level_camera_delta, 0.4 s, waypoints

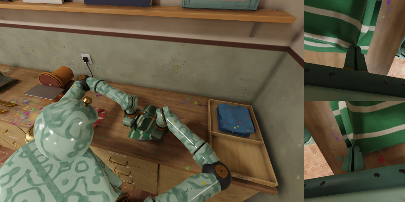R 16 687 436, -18 98 8, 41 0 91, 3. L -110 686 502, 3 100 -1, -42 1 -91, 2. Base. Camera 738, -1 68 73, 100 1 0

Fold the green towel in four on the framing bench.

R500497501500500500498 L499497500500500500498 B500500500
